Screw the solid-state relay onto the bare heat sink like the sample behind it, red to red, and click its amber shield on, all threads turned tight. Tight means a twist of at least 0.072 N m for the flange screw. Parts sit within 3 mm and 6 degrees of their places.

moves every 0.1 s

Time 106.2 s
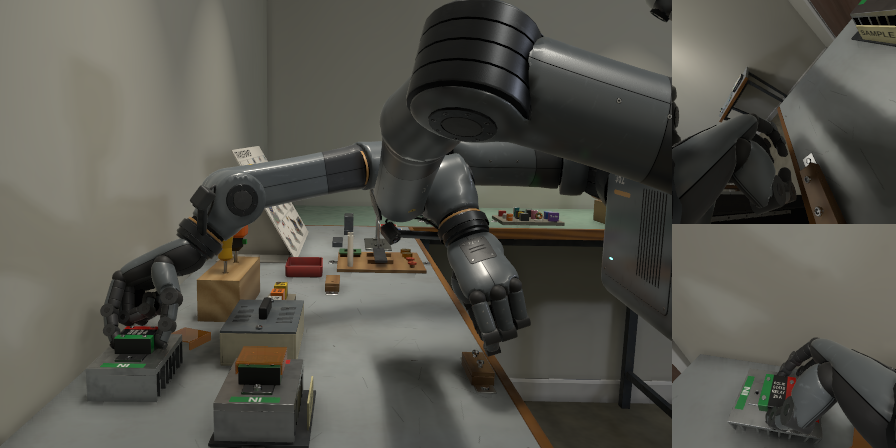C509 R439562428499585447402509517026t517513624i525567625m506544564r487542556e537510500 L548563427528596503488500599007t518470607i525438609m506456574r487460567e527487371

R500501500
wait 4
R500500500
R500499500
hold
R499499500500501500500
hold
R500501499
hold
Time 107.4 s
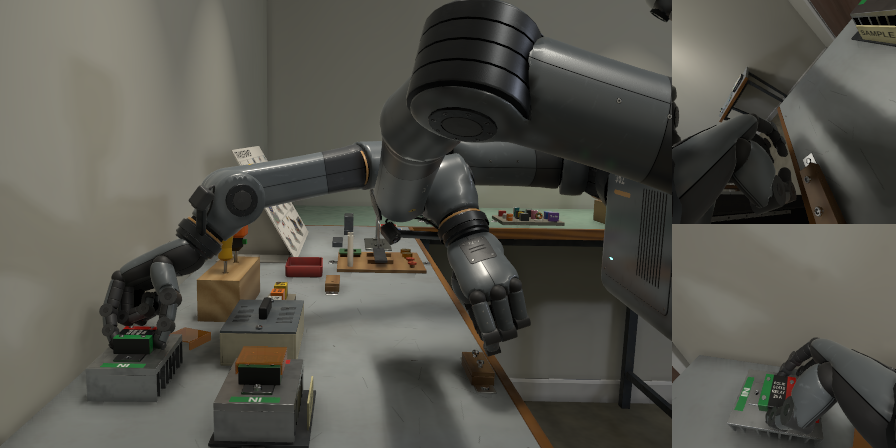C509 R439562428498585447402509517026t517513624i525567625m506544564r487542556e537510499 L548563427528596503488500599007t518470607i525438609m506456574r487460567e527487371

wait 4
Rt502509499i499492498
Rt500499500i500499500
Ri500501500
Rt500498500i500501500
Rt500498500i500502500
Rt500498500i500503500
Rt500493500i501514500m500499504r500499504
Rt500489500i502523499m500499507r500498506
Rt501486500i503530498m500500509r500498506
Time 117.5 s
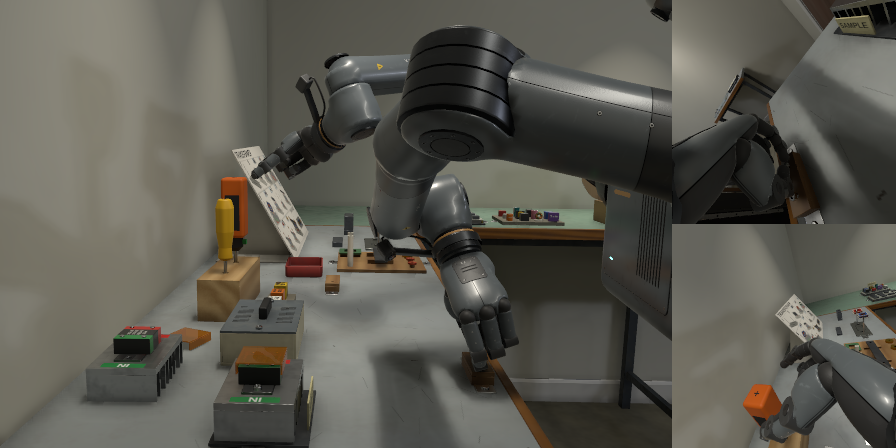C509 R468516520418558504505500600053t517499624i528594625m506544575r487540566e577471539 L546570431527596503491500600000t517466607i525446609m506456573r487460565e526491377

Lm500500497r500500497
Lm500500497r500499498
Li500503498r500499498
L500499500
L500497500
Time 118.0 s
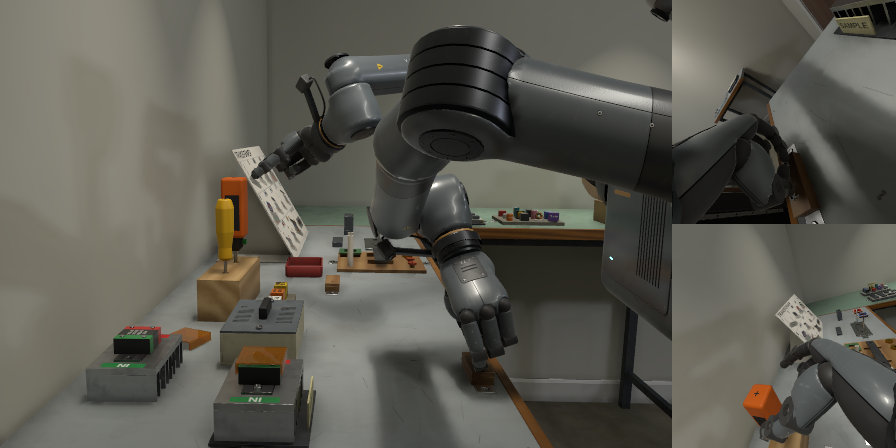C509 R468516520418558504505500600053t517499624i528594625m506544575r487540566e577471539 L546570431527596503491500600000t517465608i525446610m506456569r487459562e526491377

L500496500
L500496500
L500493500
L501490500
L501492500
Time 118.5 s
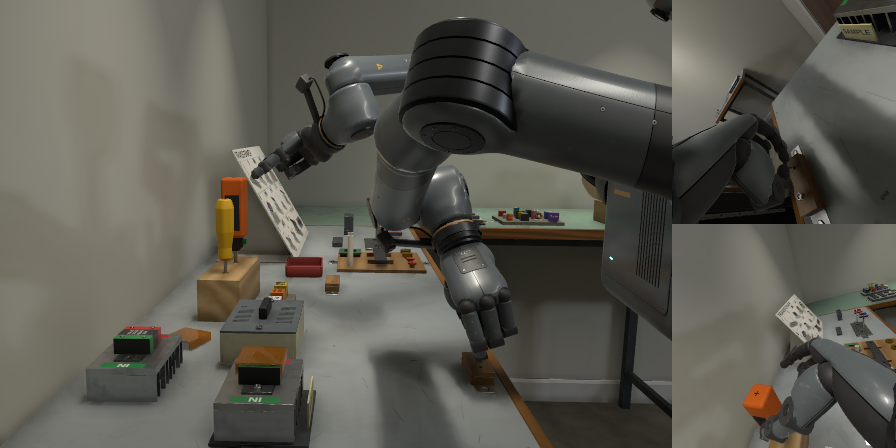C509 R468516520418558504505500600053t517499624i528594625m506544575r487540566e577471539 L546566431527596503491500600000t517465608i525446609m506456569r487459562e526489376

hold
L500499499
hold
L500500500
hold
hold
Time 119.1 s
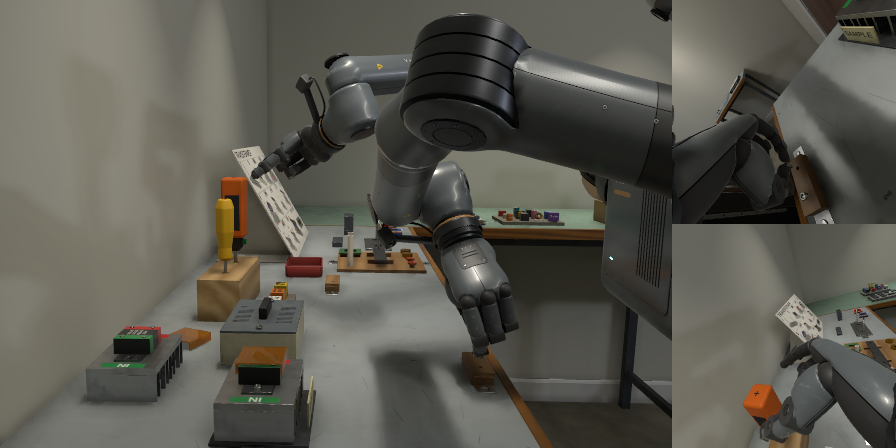C509 R468516520418558504505500600053t517499624i528594625m506544575r487540566e577471539 L546566431527596503491500600000t517465608i525446609m506456569r487459562e526489376

L494494500500503500500e502493500
L484485499500506500500e506480501
L471480498500511501500e511468505
L461481498500515501500e516461509
L454482499500518501500e515468509
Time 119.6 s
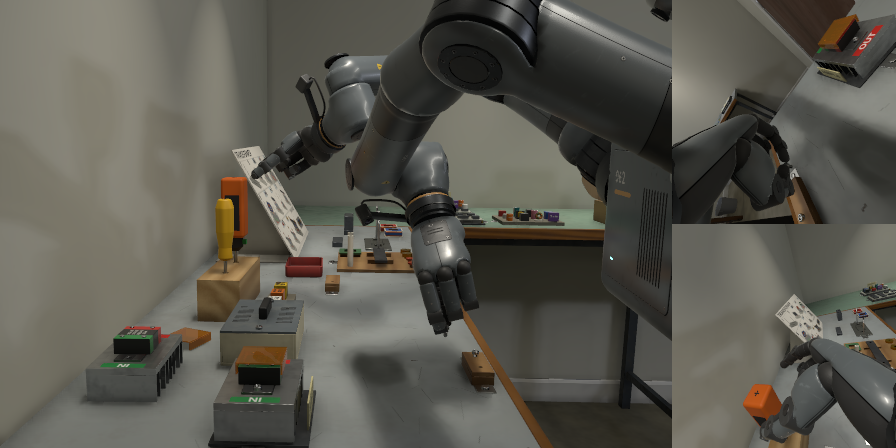C509 R468516520418558504505500600053t517499624i528594625m506544575r487540566e577471539 L532557430526597498510500600000t517465608i525446609m506456569r487459562e531477378

L452482499500519502500e512476508
L451484499500519502500e510482507
L451486500501519502500e506490505
L450488502501519501500e502497503
L448490503501519501500e500501504
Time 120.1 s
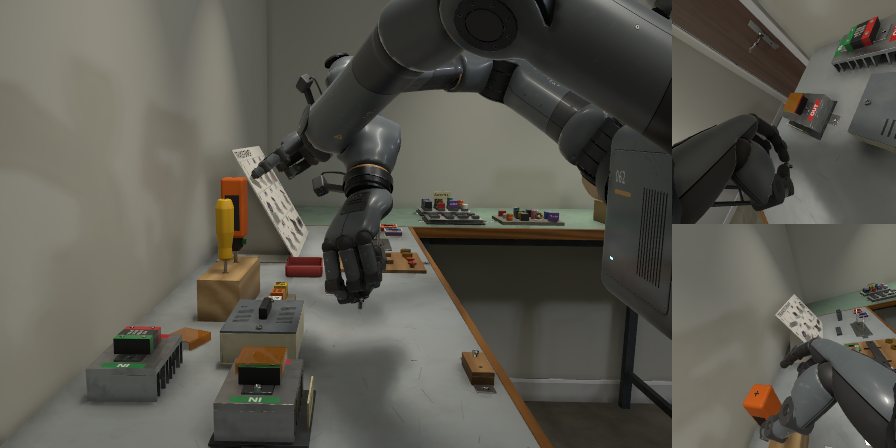C509 R468516520418558504505500600053t517499624i528594625m506544575r487540566e577471539 L504549429522597490544499590000t517465608i525446609m506456569r487459562e535469381

L447493504500519501500
L448495504500519501500
L447497505501519501500
L447499506501519501500
L447502506500519500500
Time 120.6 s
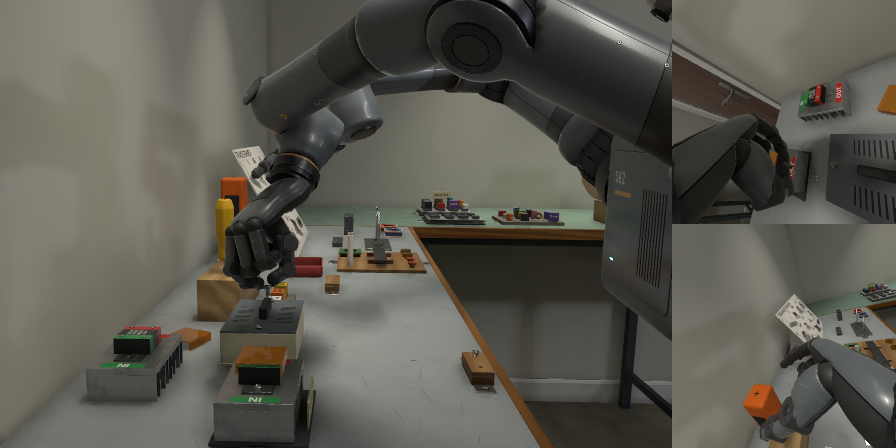C509 R468516520418558504505500600053t517499624i528594625m506544575r487540566e577471539 L475546431517597482573500569000t517465608i525446609m506456569r487459562e533473385

L447503506500519500500
L447504506500519500500
L448506506500519500500
L449507506500519500500
L449508507499519501500
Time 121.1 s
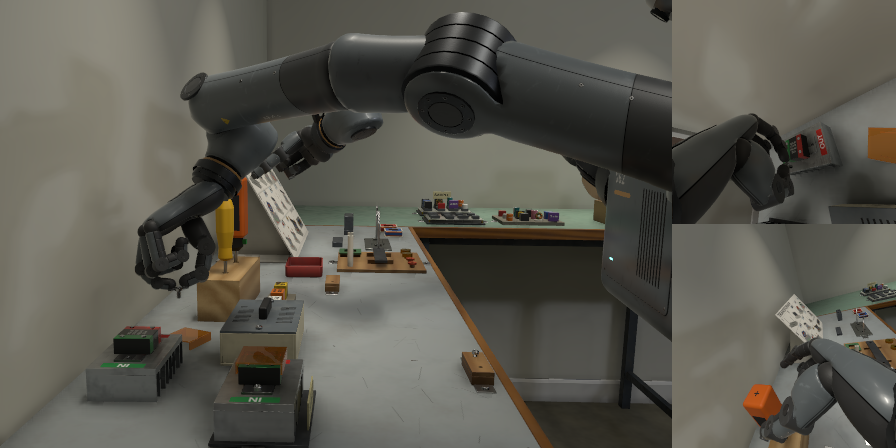C509 R468516520418558504505500600053t517499624i528594625m506544575r487540566e577471539 L446547433512596475592499539000t517465608i525446609m506456569r487459562e529486393

L460512505499515501500
L478519503500508501500
L491516502501503501500
L498509501
hold
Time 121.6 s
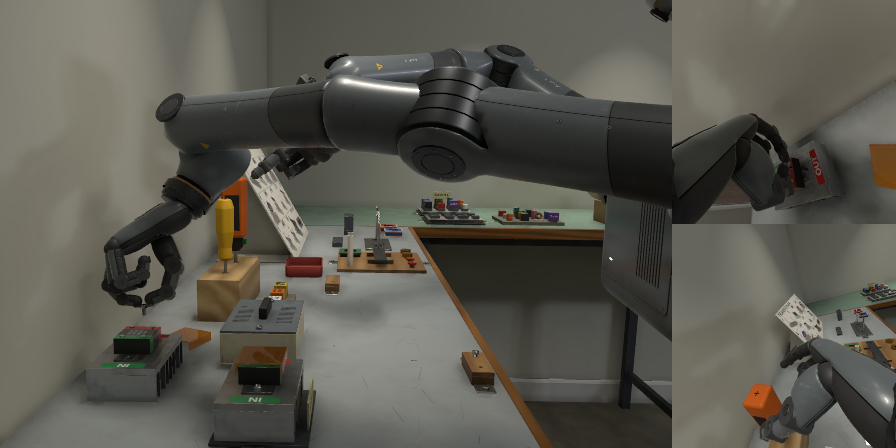C509 R468516520418558504505500600053t517499624i528594625m506544575r487540566e577471539 L438553434508596473596500529000t517465608i525446609m506456569r487459562e528497400

hold
L500500500
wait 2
L500501500500501500500
L501506501
L501511502
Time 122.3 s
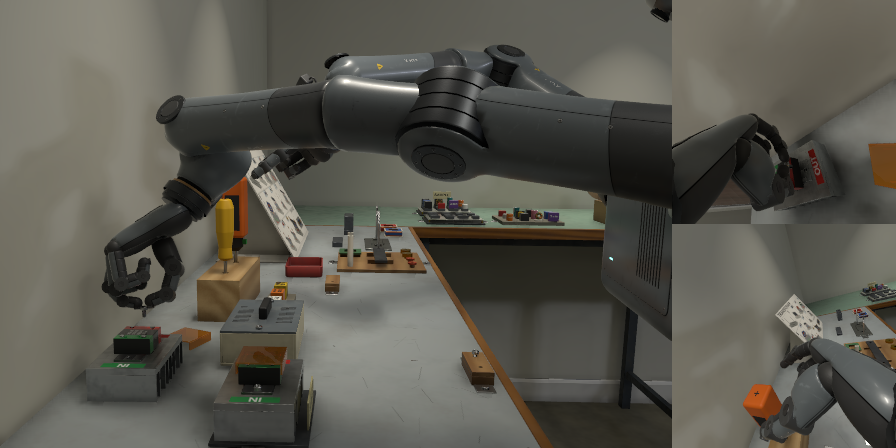C509 R468516520418558504505500600053t517499624i528594625m506544575r487540566e577471539 L438554434508596473596500528000t517465608i525446609m506456569r487459562e528497399

L501512501
L500511500
L500510499
L501508499
L501504499
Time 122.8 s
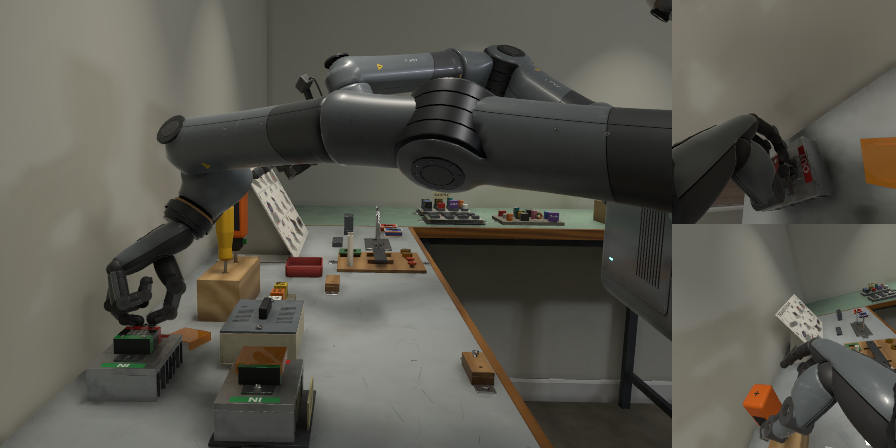C509 R468516520418558504505500600053t517499624i528594625m506544575r487540566e577471539 L438560434508596473596500528000t517465608i525446609m506456569r487459562e528500400

hold
L500500500
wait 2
L500500500
L501501500
hold
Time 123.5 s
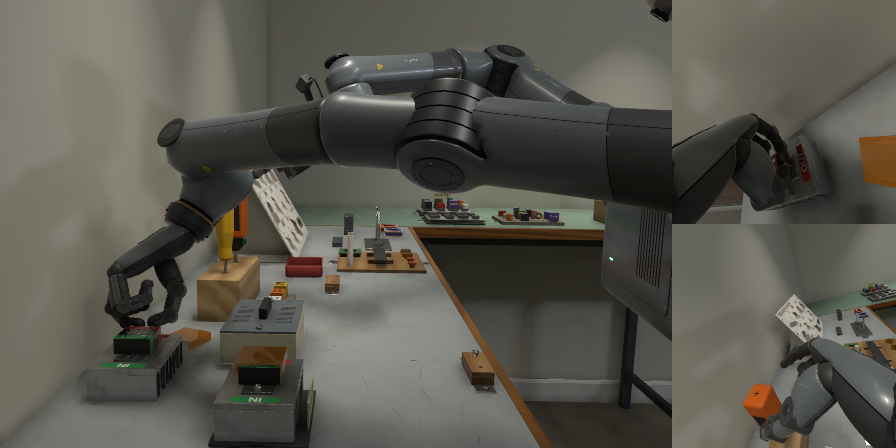C509 R468516520418558504505500600053t517499624i528594625m506544575r487540566e577471539 L438561434508596473596500528000t517465608i525446609m506456569r487459562e528500399

L500501499
L500501500
L500502500
hold
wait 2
L500501500
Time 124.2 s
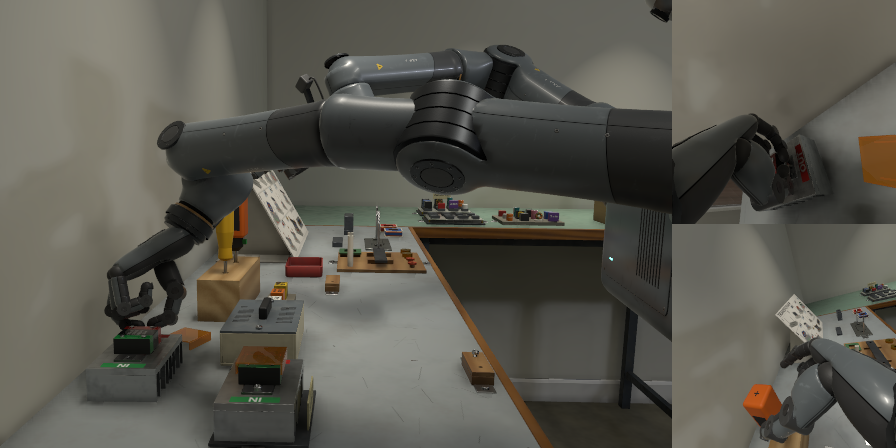C509 R468516520418558504505500600053t517499624i528594625m506544575r487540566e577471539 L438562434508596473596500528000t517465608i525446609m506456569r487459562e527500399

L500502500
hold
hold
L500500499
L500499500
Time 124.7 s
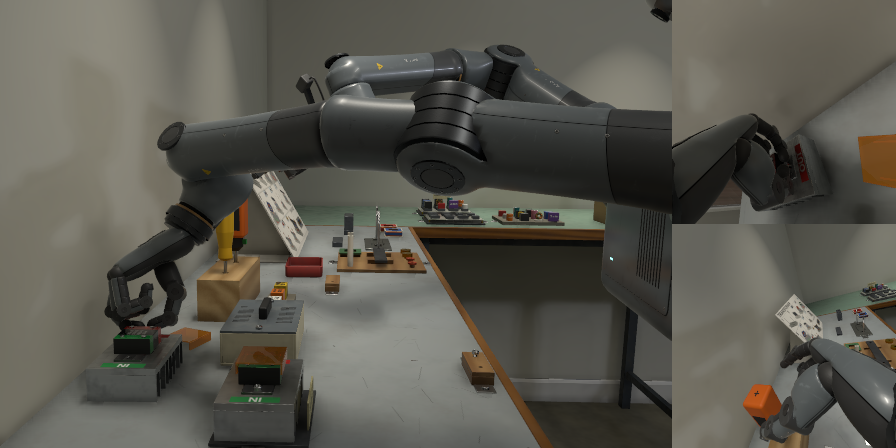C509 R468516520418558504505500600053t517499624i528594625m506544575r487540566e577471539 L438562434508596473596500528000t517465608i525446609m506456569r487459562e527500399

R500500500 L499499500
hold
L499501500
hold
L500501500
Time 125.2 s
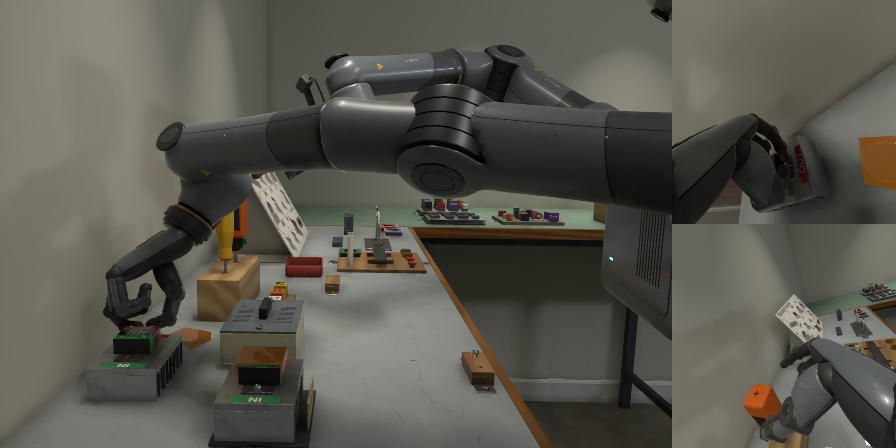C509 R468516520418558504505500600053t517499624i528594625m506544575r487540566e577471539 L437562434508596473596500528000t517465608i525446609m506456569r487459562e528501400

L501500500
L501500500
L501500500
hold
hold
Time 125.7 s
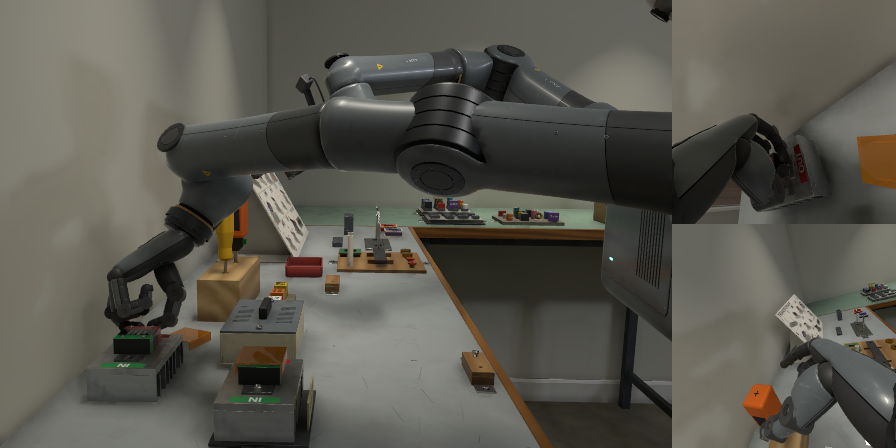C509 R468516520418558504505500600053t517499624i528594625m506544575r487540566e577471539 L438562434508596473596500528000t517465608i525446609m506456569r487459562e528501400

hold
L499500499
L499501499
hold
hold
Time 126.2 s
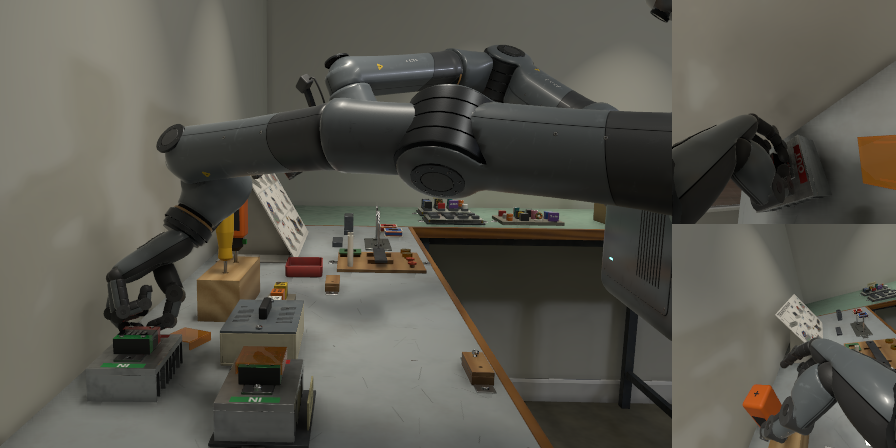C509 R468516520418558504505500600053t517499624i528594625m506544575r487540566e577471539 L438563434508596473596500528000t517465608i525446609m506456569r487459562e528501400

hold
L500500500
hold
hold
L500501500
hold
hold
L500502500
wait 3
L500502500
hold
hold
L500503500
hold
hold
L500503500500501499500
hold
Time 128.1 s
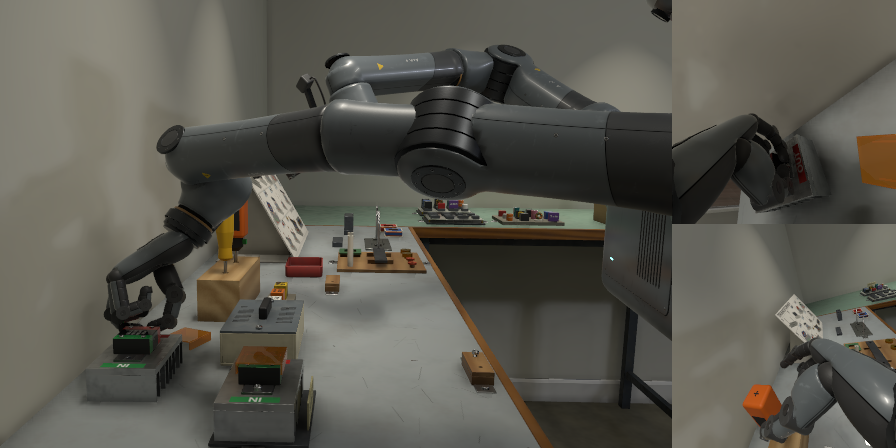C509 R468516520418558504505500600053t517499624i528594625m506544575r487540566e577471539 L438563434508596473596500528000t517465608i525446609m506456569r487459562e528502400

L500504500500500500500
hold
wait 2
L500502500t500499499i500502499
L500500500t501500500i500501500
Lt500501500i500499500
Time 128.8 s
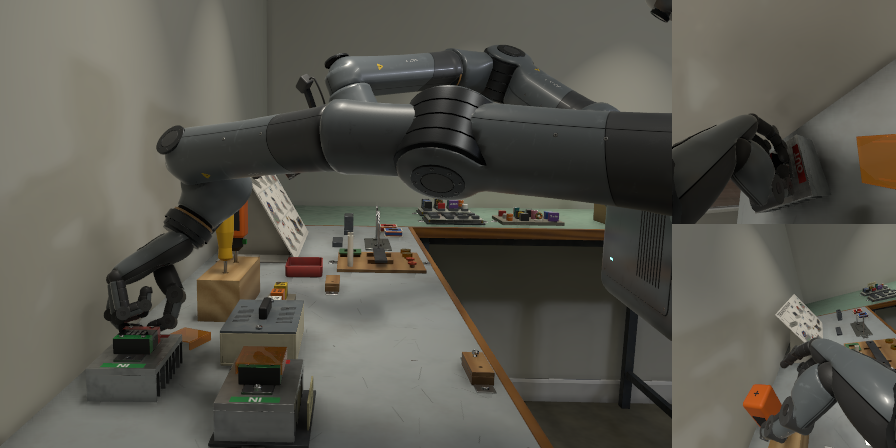C509 R468516520418558504505500600053t517499624i528594625m506544575r487540566e577471539 L438563434508596473596500528000t517465607i525446609m506456569r487459562e528501400

Lt500502500i500498500
Lt500503500i500497500
L500499499t500505500i501493500m500500501r500500501
L500494499i501493500m500500503r500500503
L502486500501499500500t500502500m500500504r500501504
